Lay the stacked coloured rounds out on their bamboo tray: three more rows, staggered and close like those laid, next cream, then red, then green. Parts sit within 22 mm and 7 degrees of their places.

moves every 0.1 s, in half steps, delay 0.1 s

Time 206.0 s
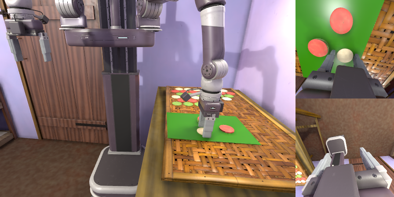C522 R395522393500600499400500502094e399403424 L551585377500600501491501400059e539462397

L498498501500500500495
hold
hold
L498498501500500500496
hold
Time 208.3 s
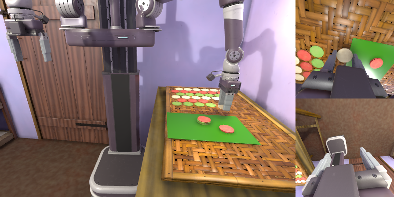C522 R395522393500600499400500502094e399403424 L588577417499600500491499400051e567454429

L574500589
L573500587
L575498586
L575498586
L574500589
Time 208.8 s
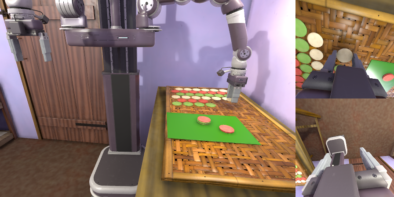C522 R395522393500600499400500502094e399403424 L608577441499600499491499400051e576459448

L573504587
L570512580
L547524557
L524532531
L511528513
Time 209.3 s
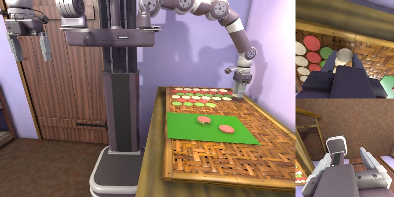C522 R395522393500600499400500502094e399403424 L626580461498600499491499400051e578473463

L502516504
L500506500
L500500500501500497500
hold
hold
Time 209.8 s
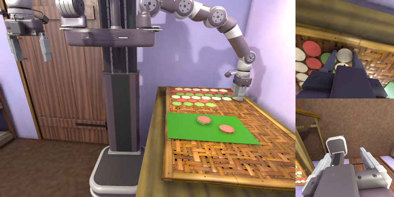C522 R395522393500600499400500502094e399403424 L628585463499600500491500400051e578479464

hold
hold
L497498499
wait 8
L497496499500500500505
L497494499
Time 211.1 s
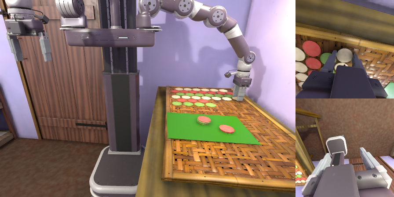C522 R395522393500600499400500502094e399403424 L628585463500600500491500400051e578479464

L494480496
L486464489
L463462469
L441468446498500501504
L427480431
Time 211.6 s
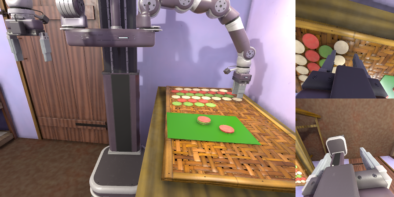C522 R395522393500600499400500502094e399403424 L622578458500600500491500400060e578469461

L422492426
L421498427501500502500
L421498427
L420496426
Re501500502 L421496427e482478435
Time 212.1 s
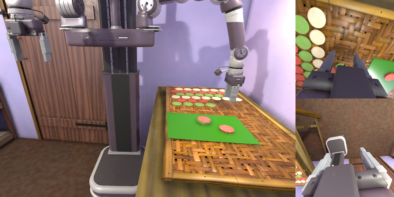C522 R395522393500600499400500502094e399403424 L602577438500600501491501400060e574456447

L421498427
L422498426
L420498425
L420496425
L421498427
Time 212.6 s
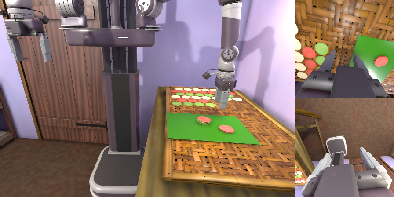C522 R395522393500600499400500502094e399403424 L580576417500600501491501400060e567451428

L422498426
L422498426
L426502434
L443508450
L462512467
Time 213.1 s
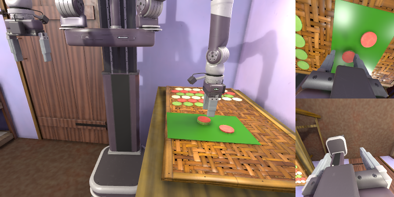C522 R395522393500600499400500502094e399403424 L560576398500600501491501400060e552450410

L481512485
L493510495
hold
hold
hold
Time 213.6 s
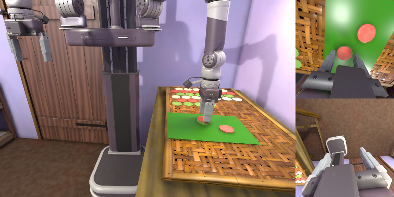C522 R395522393500600499400500502094e399403425 L557579395500600501491501400060e548453406

hold
hold
L499498503
hold
L499498503
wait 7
L499508503
L499516503
